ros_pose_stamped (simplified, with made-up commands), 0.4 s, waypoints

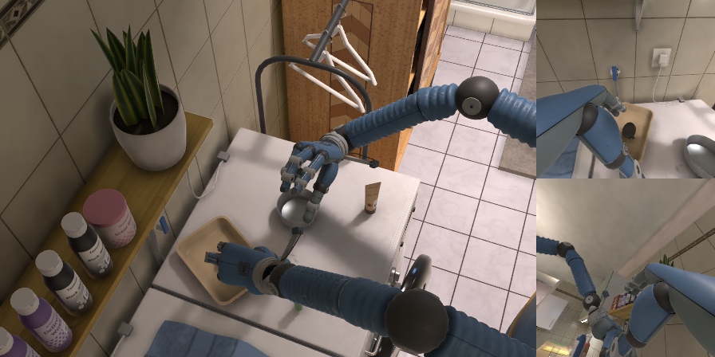R 795 26 335, 1 98 -20, 16 20 97, 152, tips 27 -14 197, 42 164 200, 11 164 200, -18 65 107. L 891 153 166, 12 -47 -87, -97 -24 0, 154, tips 26 17 196, 42 -166 199, 11 -168 200, -19 -65 106. Camera 383 833 1728, 31 -49 -82, -89 -45 -7
right_pose: {position: {x: 0.7949, y: 0.0264, z: 0.3353}, orientation: {x: -0.063, y: -0.772, z: -0.631, w: 0.047}}
right_gripper: {position: 0.1518}
right_thumb: {thumb_x: 0.0265, thumb_y: -0.0140, thumb_z: 0.1973}
right_index: {index_x: 0.0421, index_y: 0.1635, index_z: 0.1996}
right_middle: {middle_x: 0.0114, middle_y: 0.1640, middle_z: 0.1999}
right_ring: {ring_x: -0.0182, ring_y: 0.0646, ring_z: 0.1066}
left_pose: {position: {x: 0.8908, y: 0.1528, z: 0.1665}, orientation: {x: 0.763, y: -0.595, z: 0.198, w: 0.156}}
left_gripper: {position: 0.1536}
left_thumb: {thumb_x: 0.0261, thumb_y: 0.0174, thumb_z: 0.1963}
left_index: {index_x: 0.0417, index_y: -0.1661, index_z: 0.1990}
left_middle: {middle_x: 0.0110, middle_y: -0.1676, middle_z: 0.1999}
left_ring: {ring_x: -0.0186, ring_y: -0.0646, ring_z: 0.1062}

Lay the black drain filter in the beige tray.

finished: true
